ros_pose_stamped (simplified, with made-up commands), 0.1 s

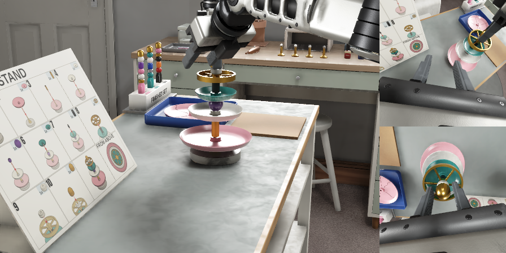R 556 -106 229, 0 0 -100, -21 98 0, 38. L 557 91 270, 50 -58 -64, -75 -66 0, 44. Base. Camera 352 1195 484, 19 -94 -30, -98 -20 0
right_pose: {position: {x: 0.5562, y: -0.1057, z: 0.2289}, orientation: {x: -0.105, y: 0.994, z: 0.002, w: 0.000}}
right_gripper: {position: 0.0379}
left_pose: {position: {x: 0.5573, y: 0.0915, z: 0.2699}, orientation: {x: 0.825, y: -0.374, z: 0.385, w: 0.177}}
left_gripper: {position: 0.0437}
base: {forward: 0.0000, left: 0.0000, turn_left: 0.000}

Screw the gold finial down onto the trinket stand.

right_pose: {position: {x: 0.5564, y: -0.1058, z: 0.2290}, orientation: {x: -0.105, y: 0.994, z: 0.002, w: 0.000}}
right_gripper: {position: 0.0179}
left_pose: {position: {x: 0.5573, y: 0.0915, z: 0.2698}, orientation: {x: 0.825, y: -0.374, z: 0.385, w: 0.177}}
base: {forward: -0.0002, left: 0.0000, turn_left: 0.000}
